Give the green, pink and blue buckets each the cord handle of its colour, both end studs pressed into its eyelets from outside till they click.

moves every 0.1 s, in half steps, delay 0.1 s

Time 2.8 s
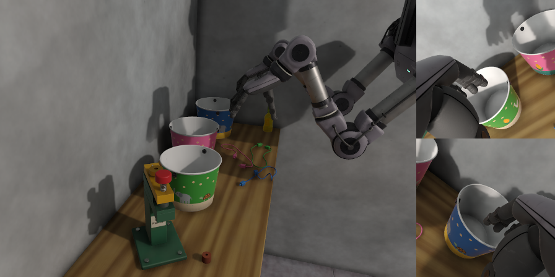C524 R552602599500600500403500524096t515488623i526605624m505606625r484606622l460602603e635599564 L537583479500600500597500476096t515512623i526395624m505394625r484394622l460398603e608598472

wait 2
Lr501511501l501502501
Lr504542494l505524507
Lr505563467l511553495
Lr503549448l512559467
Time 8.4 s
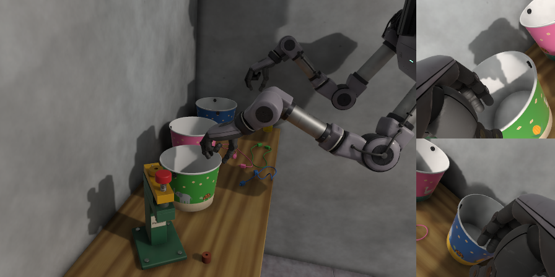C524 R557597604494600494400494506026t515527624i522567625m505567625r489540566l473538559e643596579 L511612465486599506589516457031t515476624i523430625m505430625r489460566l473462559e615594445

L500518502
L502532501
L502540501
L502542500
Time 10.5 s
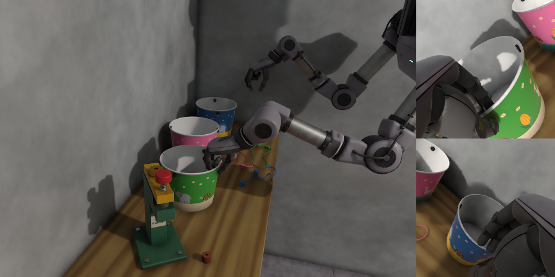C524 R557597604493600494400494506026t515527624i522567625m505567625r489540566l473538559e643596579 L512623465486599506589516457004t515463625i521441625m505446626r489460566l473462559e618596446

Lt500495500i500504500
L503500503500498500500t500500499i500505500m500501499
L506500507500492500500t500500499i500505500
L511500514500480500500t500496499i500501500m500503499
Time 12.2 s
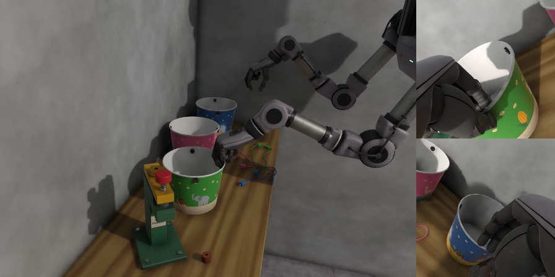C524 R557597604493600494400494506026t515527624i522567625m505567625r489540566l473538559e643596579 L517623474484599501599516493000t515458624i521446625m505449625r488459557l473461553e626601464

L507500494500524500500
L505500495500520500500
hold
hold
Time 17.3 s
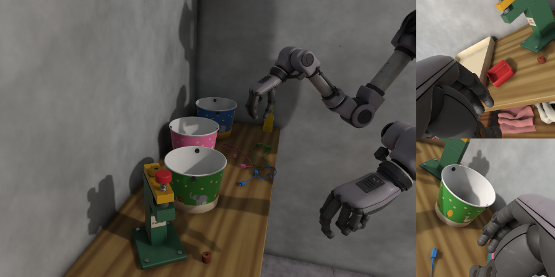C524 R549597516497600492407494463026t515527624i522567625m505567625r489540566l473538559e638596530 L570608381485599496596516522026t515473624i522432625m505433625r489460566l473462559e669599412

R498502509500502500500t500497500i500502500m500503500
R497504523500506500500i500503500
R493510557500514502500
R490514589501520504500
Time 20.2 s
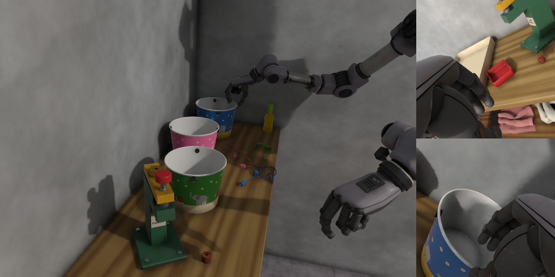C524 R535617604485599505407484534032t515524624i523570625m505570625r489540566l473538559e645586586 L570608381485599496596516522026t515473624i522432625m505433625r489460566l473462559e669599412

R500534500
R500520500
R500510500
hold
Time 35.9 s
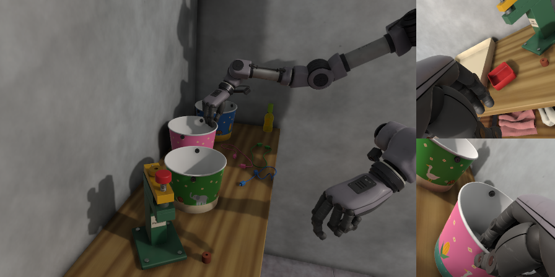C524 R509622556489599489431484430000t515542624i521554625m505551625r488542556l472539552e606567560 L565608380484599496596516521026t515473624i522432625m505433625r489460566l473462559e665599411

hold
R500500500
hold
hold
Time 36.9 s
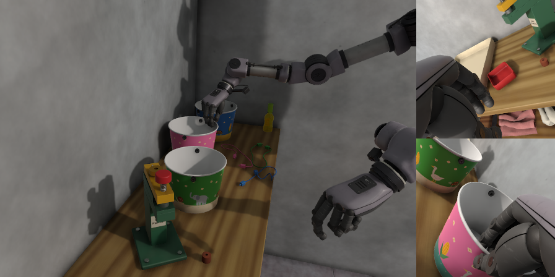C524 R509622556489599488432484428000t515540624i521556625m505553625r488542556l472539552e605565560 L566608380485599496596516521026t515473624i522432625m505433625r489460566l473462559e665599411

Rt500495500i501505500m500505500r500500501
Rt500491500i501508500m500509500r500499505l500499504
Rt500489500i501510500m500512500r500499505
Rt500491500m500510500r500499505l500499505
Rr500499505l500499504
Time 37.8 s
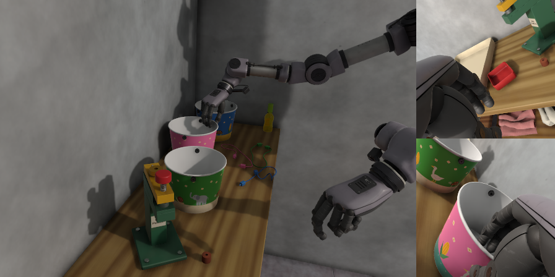C524 R509622556489599488432484428026t515526624i522567625m505567625r489540566l473538559e605565560 L566608380485599496596516521026t515473624i522432625m505433625r489460566l473462559e665599411

hold
R500494500
R500482500
R500464500
R500446500
R500440500
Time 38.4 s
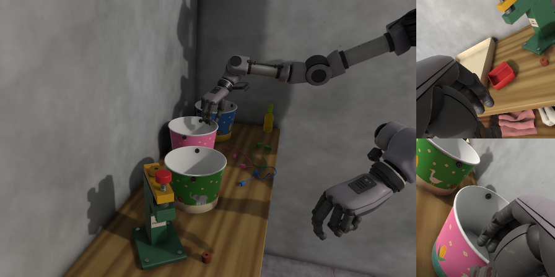C524 R509617556489599488432484428026t515526624i522567625m505567625r489540566l473538559e607567561 L566608380485599496596516521026t515473624i522432625m505433625r489460566l473462559e665599411

R500448500
R500464500
hold
R500496500
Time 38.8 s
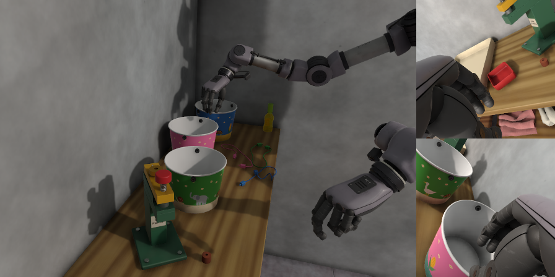C524 R509608556489599488432484428026t515526624i522567625m505567625r489540566l473538559e607567562 L565608380485599496596516521026t515473624i522432625m505433625r489460566l473462559e665599411

hold
hold
R504498483511506502500
R507496470519512504500
R508498471515510503500
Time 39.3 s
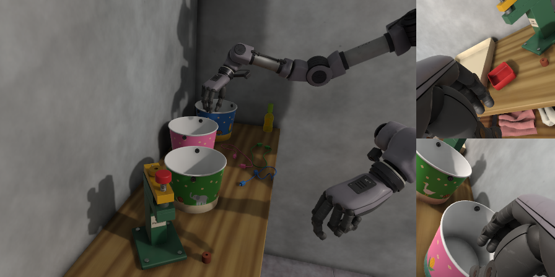C524 R510607554488599493430487429026t515526624i522567625m505567625r489540566l473538559e610572560 L565608380485599497596516521026t515473624i522432625m505433625r489460566l473462559e665599411

hold
hold
hold
B500500499
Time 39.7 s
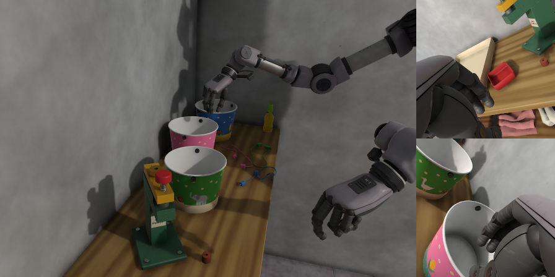C524 R510607552487599498428489431026t515526624i522567625m505567625r489540566l473538559e611573559 L565608380485599496596516521026t515473624i522432625m505433625r489460566l473462559e665599411

B500501491
B501503476
B502505458
B502507444
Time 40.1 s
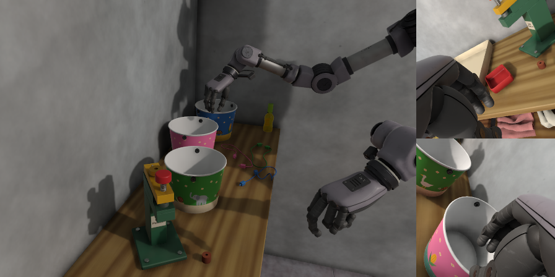C524 R513607560487599499425489435026t515526624i522567625m505567625r489540566l473538559e615573563 L561608385484599497597516517026t515473624i522432625m505433625r489460566l473462559e660599412

B502508436
B502508433
B503507435
B502506443
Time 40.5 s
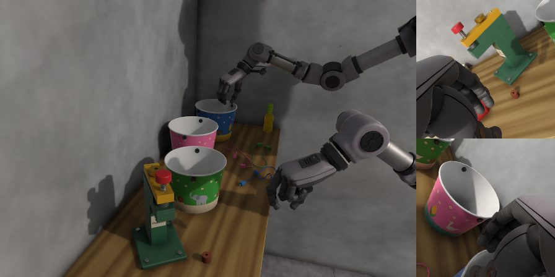C524 R530607590487599501414489450026t515526624i522567625m505567625r489540566l473538559e631573574 L544608409484599500599516498026t515473624i522432625m505433625r489460566l473462559e646599417

B502505454
B501504472
hold
hold
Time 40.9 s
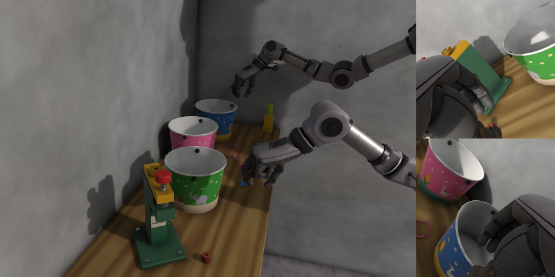C524 R543607607487599503409489460026t515526624i522567625m505567625r489540566l473538559e639573578 L535608426484599502598516487026t515473624i522432625m505433625r489460566l473462559e639599421

hold
hold
hold
hold
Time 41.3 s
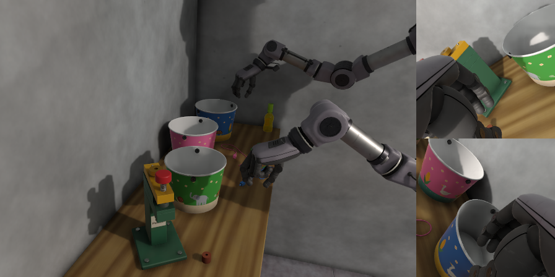C524 R543607606487599503409489460026t515526624i522567625m505567625r489540566l473538559e639573578 L536608425484599502598516487026t515473624i522432625m505433625r489460566l473462559e639599421

R502504489
R503510477500504498500
R503524444499510494500
R500538414496516493500
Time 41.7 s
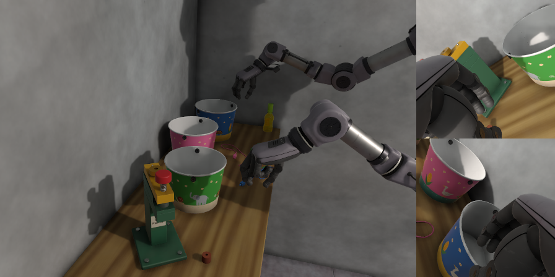C524 R543608603488599503408490462026t515526624i522567625m505567625r489540566l473538559e640575577 L536608426484599502598516487026t515473624i522432625m505433625r489460566l473462559e639599421

R494550399496522493500
R486558398496528493500
R478566398497534495500
R473570402495536495500
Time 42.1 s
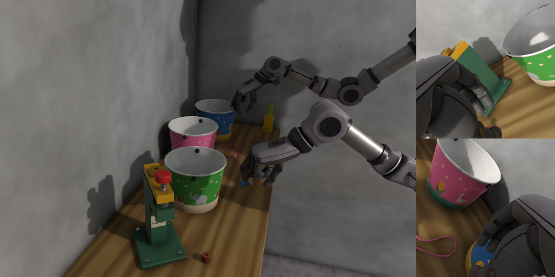C524 R541621579494600501402495482026t515526624i522567625m505567625r489540566l473538559e641587556 L536608425484599502598516487026t515473624i522432625m505433625r489460566l473462559e639599421

R469574405495534495500
R469574411493530496500
R471574414491526496500
R476570424491522496500
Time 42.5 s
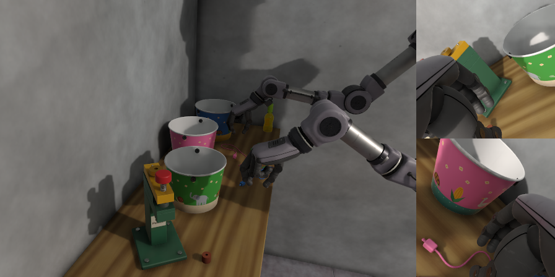C524 R536637559498600496400498505026t515526624i522567625m505567625r489540566l473538559e638587539 L536608425484599502598516487026t515473624i522432625m505433625r489460566l473462559e639599421

R483550446493514497500
R491526471496506499500
R498510490
hold
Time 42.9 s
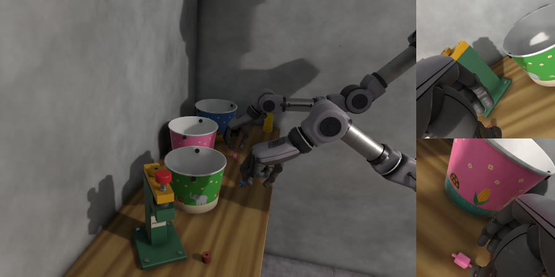C524 R534644551499600493401500512026t515526624i522567625m505567625r489540566l473538559e636585535 L536608426484599502598516487026t515473624i522432625m505433625r489460566l473462559e639599421

hold
hold
R499506496
R498514490
R497524486
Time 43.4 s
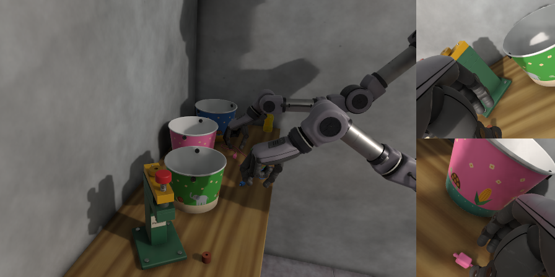C524 R534644551499600493401500512026t515526624i522567625m505567625r489540566l473538559e636585535 L536608426484599502598516487026t515473624i522432625m505433625r489460566l473462559e639599421

R499532486
R500532492
R501528496
R500518500
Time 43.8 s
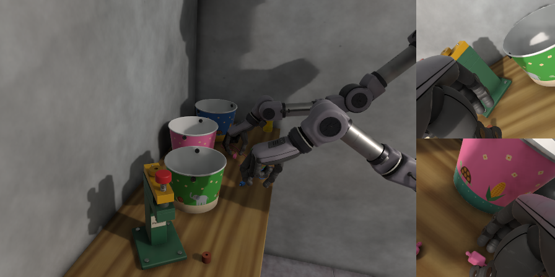C524 R533650548500600493401500512026t515526624i522567625m505567625r489540566l473538559e635584534 L536608425484599502598516487026t515473624i522432625m505433625r489460566l473462559e639599421

hold
R498502500
R500502500
hold
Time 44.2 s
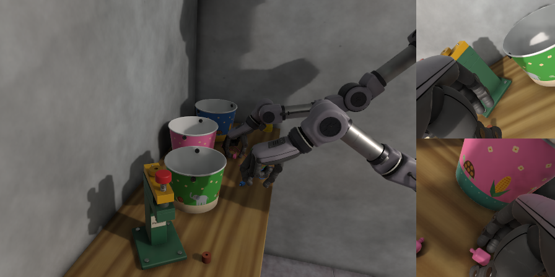C524 R533653548499600493401500512026t515526624i522567625m505567625r489540566l473538559e634583534 L536608425484599502598516487026t515473624i522432625m505433625r489460566l473462559e639599421

hold
Rm500501501
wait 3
R500504500500502500500t500503500i500497500m500497500
Rt500504500i500495500m500496500
R500502500t500504500i500495500m500496500
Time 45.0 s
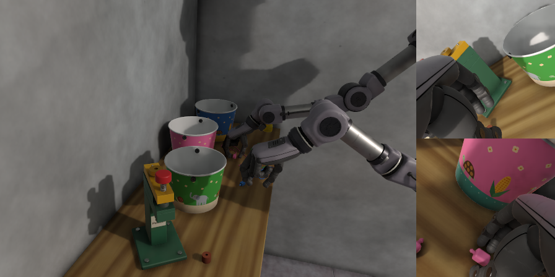C524 R533653548499600493401500513023t515528624i522565625m505566625r489540566l473538559e634583534 L536608425484599502598516487026t515473624i522432625m505433625r489460566l473462559e639599421

Rt500504500i500495500m500496500
Rt500503500i500495500m500496500
Rt500503500i500495500m500496500
Rt500504501i499494500m500496501
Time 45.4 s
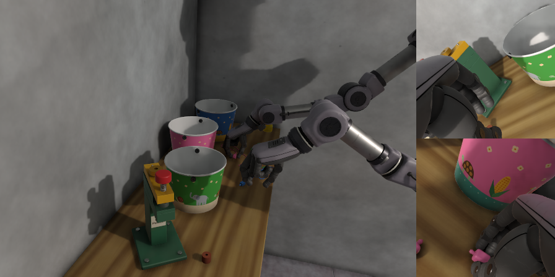C524 R533653548499600493401500513014t515532624i522560626m505561625r489540566l473538559e634583534 L536608425484599502598516487026t515473624i522432625m505433625r489460566l473462559e639599421

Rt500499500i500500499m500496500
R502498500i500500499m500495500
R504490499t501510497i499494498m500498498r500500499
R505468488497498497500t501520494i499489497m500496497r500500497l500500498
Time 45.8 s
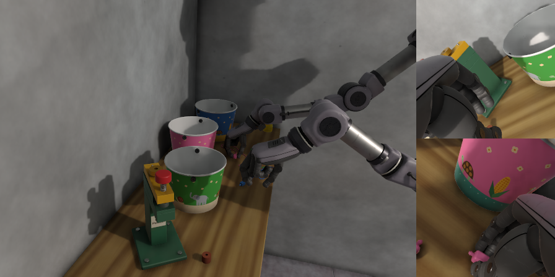C524 R533652548499600493401500513012t515531625i521558625m505557625r489540566l473538559e634583534 L536608425484599502598516487026t515473624i522432625m505433625r489460566l473462559e639599421

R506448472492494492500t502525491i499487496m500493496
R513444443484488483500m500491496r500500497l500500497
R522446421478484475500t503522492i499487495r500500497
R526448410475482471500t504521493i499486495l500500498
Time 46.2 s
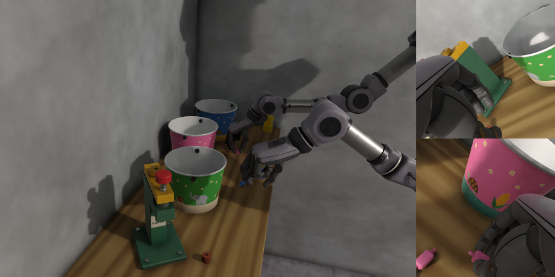C524 R535644542506599487401507508009t514535624i521558626m505558625r489540563l473538557e635584531 L536608426484599502598516487026t515473624i522432625m505433625r489460566l473462559e639599421

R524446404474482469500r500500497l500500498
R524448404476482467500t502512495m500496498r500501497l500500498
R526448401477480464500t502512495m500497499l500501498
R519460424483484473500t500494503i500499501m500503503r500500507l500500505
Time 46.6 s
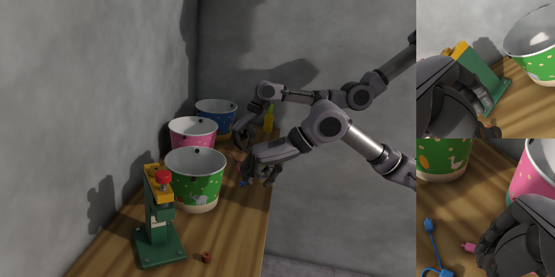C524 R543632522530592473405529492000t515544621i521553625m505551622r489540559l473538554e631579526 L536608426484599502598516487026t515473624i522432625m505433625r489460566l473462559e639599421

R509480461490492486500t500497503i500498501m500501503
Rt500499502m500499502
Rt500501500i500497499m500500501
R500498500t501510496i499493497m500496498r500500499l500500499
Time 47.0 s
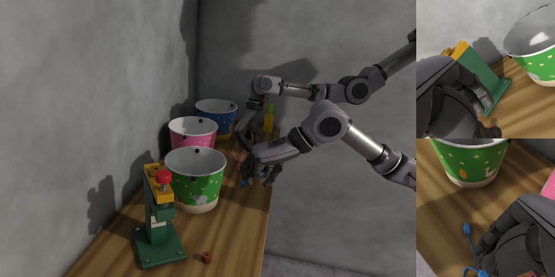C524 R546627512543585469410540483000t515541624i521552626m505553625r489540565l473538559e627573523 L536608425484599502598516487026t515473624i522432625m505433625r489460566l473462559e639599421

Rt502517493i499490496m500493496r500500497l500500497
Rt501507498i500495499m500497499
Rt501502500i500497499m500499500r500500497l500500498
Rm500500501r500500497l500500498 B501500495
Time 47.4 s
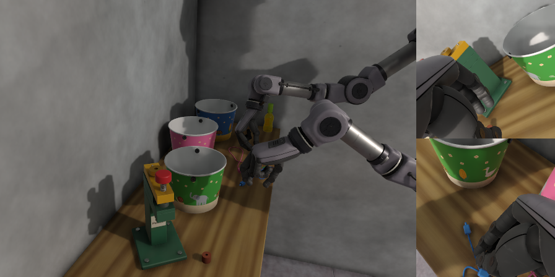C524 R546627512543585469410540483000t514543623i521551626m505551624r489540563l473538557e627574523 L536608425484599502598516487026t515473624i522432625m505433625r489460566l473462559e639599421

Rt501503499i500498499m500499500l500501498 B505501482
Rt501504499i500501500r500501499l500501499 B509501466
Rt501504499r500501501l500500501 B514501451
Ri500501500r500500502l500500502 B517501440
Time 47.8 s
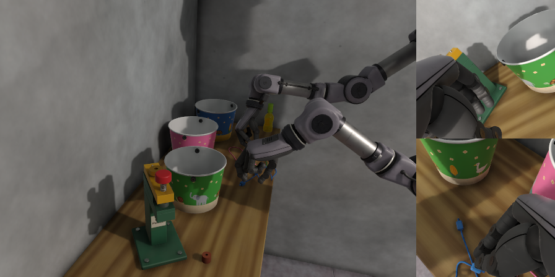C524 R546627522541585466409540489000t514540625i521549625m505550625r489541560l473538555e628574529 L530608436484599503597516480026t515473624i522432625m505433625r489460566l473462559e631599426

Rt501503499r500500502 B519501431
Rr500500502l500500501 B519501428
Rl500500501 B519501429
Rt501504499 B518502434
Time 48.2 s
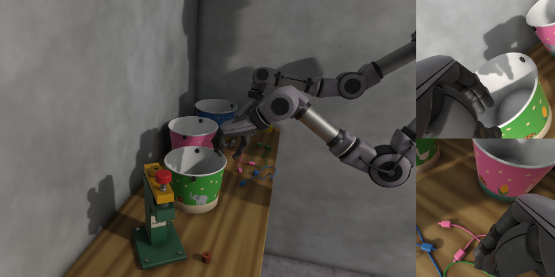C524 R549627548534585459408540505000t514540625i521549625m505550625r489541563l473538556e630574540 L518608467485599505592516464026t515473624i522432625m505433625r489460566l473462559e617599438

B516502441
B512501454
Ri500502500 B508500468
B504500484
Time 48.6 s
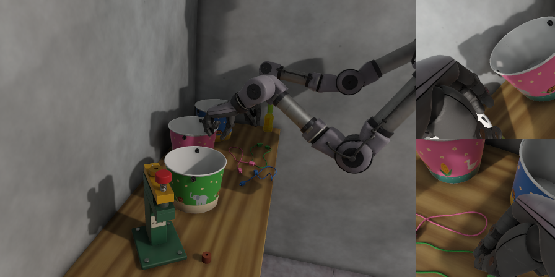C524 R557627576526585454411540522000t514540625i521549625m505550625r489541563l473538557e636574553 L511608502487599508583516447026t515473624i522432625m505433625r489460566l473462559e603599455

Rt501503499i500502500
hold
hold
hold
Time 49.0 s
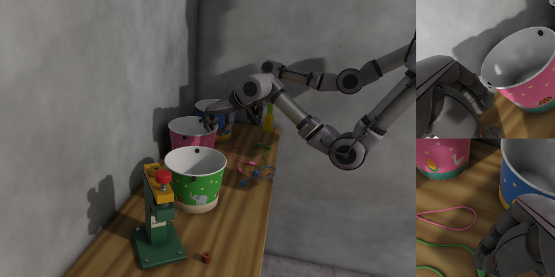C524 R558627578525585453411540524000t514540624i521549625m505550625r489541563l473538557e636574553 L511608504487599508583516446026t515473624i522432625m505433625r489460566l473462559e602599455

hold
Rr500500499
Rl500500499
Ri500502500
Ri500502500
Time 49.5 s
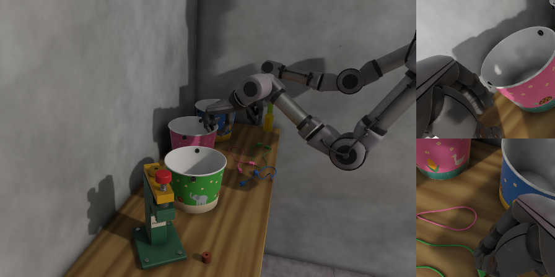C524 R558627578525585453411540524000t514540624i521549625m505550625r489541562l473538556e636573553 L511608505487599509583516446026t515473624i522432625m505433625r489460566l473462559e602599455

Ri500502500
Rt500503499i500502500
Ri500502500
Ri500502500 L503504503500504500500
Ri500502500 L508508506500510498500
Rt501504499i500502500 L521522518499524496500
Ri500502500 L536538531499542496500
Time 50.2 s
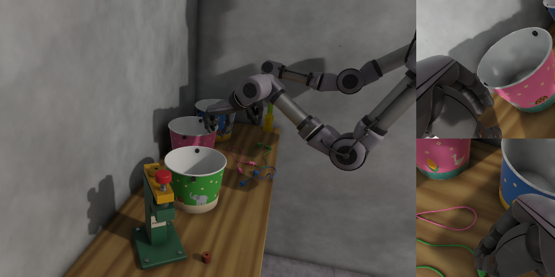C524 R558627578525585453411540524000t513540624i521549625m505550625r489541562l473538556e636573553 L513610507489599509578515439026t515473624i522432625m505433625r489460566l473462559e603599455

Ri500502500 L546548538499554494500
Ri500502500 L551552543496560493500
Ri500502500 L552554545496562493500
Rt501503498i500502500 L552554547496562493500
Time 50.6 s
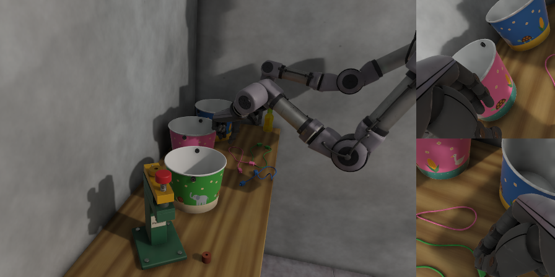C524 R558627578525585453411540524000t514540624i521549625m505550625r489541562l473538556e636573553 L524621515497599510547510412026t515473624i522432625m505433625r489460566l473462559e603600455

Ri500502500 L554554547495564495500
Rt501504498i500502500m500499499 L554554547495564495500
Ri500502500r500500499l500500499 L552552545495560495500
Ri500502500 L554552545493560496500
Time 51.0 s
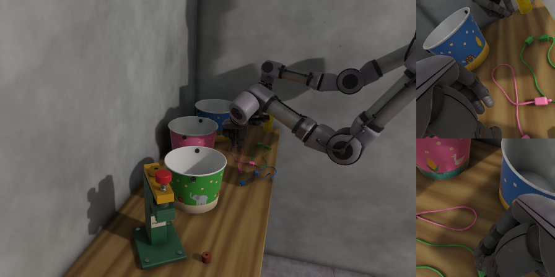C524 R558627578525585453411540524000t514540624i521549625m505550624r489541562l473538556e636574553 L535633525504600505503505400026t515473624i522432625m505433625r489460566l473462559e602597464

Ri500502500r500500499 L554552547493560497500
Ri500502500r500500499 L549550544494558499500
Ri500502500 L536536531496542499500
Ri500502500 L523522519496526499500
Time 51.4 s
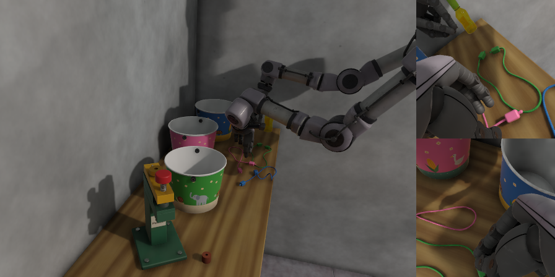C524 R558627578525585453411540524000t514540623i521549625m505550624r489541561l473538555e636574553 L545643534507600499464501407026t515473624i522432625m505433625r489460566l473462559e600592476

Ri500502500 L510510508498512500500
Ri500502500
Ri500502500
Ri500502500
Rt500504499i500502500
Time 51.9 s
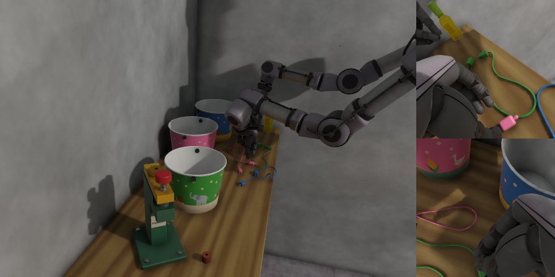C524 R558627578525585453411540524000t514540624i521549625m505550624r489541561l473538555e636573553 L546644535506600497459500409026t515473624i522432625m505433625r489460566l473462559e600591477

Ri500502500 L501504498
Ri500502500 L507510494
Ri500502500 L510522491
Ri500502500 L512532491
Ri500502500 L509532494
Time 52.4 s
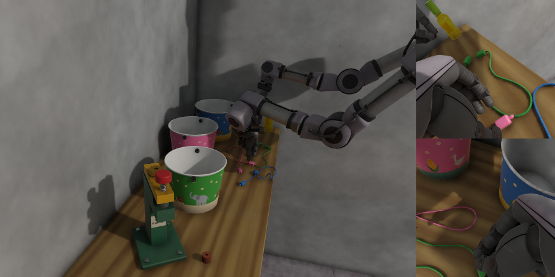C524 R558627578525585453411540524000t513540624i521549625m505550624r489541561l473538555e636573553 L547646534506600497459500409026t515473624i522432625m505433625r489460566l473462559e601592476

Ri500502500 L503528497
Ri500502500 L502520500
Ri500502500 L500512500
Ri500502500
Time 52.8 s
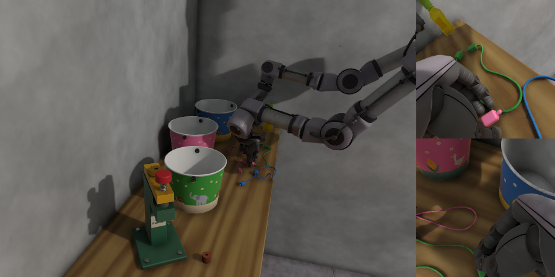C524 R558627578525585453411540524000t513540624i521549625m505550624r489541561l473538555e636573553 L549653533506600497459500409026t515473624i522432625m505433625r489460566l473462559e602593476

Ri500502500
Ri500502500
Ri500502500
Ri500502500 Li500501500
Ri500502500 Lt500496500i500504500m500503500
Ri500502500 Li500505500m500504500
Ri500502500 Lt500496500i500505500m500504500
Ri500502500 L500500500t500496500i500505500m500504500
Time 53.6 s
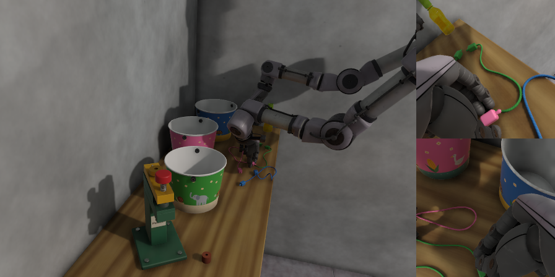C524 R558627578525585453411540524000t513540624i521549625m505550624r489541561l473538555e636574553 L549653533506600497459500409019t515470624i522436625m505436625r489460566l473462559e602593476

Ri500502500 Li500505500m500504500
Ri500502500 Lt500496500i499505500m500504500
Ri500502500 Lt500498500i499506499m500504500
Ri500502500 Lt500501500i500501500m500502501
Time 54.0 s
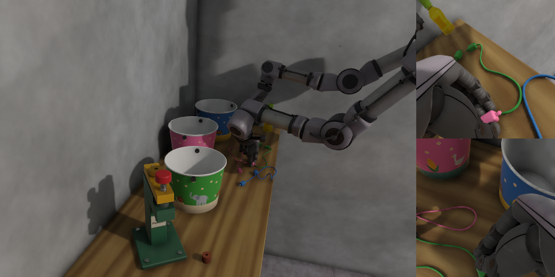C524 R558627578525585453411540524000t513540624i521549625m505550624r489541561l473538555e636574553 L549653533506600497459500409012t515468624i522441626m505439625r489460566l473462559e602593476

Ri500502500 L500498500t500492498i500505498m500503499
Ri500502500 L500492500t501483495i499509497m500506497r500500498l500500498
Ri500502500 L497470505t502476492i499512496m500509495r500500497
Ri500502500 L491446514502500501500r500500497l500500497
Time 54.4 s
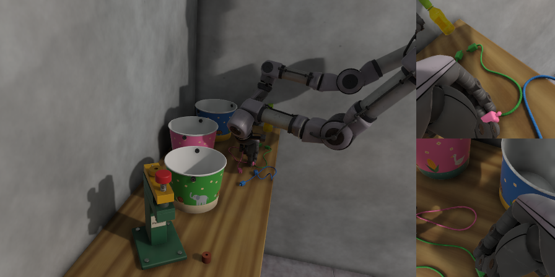C524 R558627578525585453411540524000t513540624i521549625m505550624r489541561l473538555e636574553 L549651533506600497459500409009t515466624i521442626m505441625r489460564l473462558e602593476

Rt501504499i500502500 L480426529503498505500m500509496r500500497
Ri500502500 L469416544506498507500i499513495r500500497l500500498
Ri500502500 L463414554508498508500r500500497l500500498
Ri500502500 L463416554508500508500
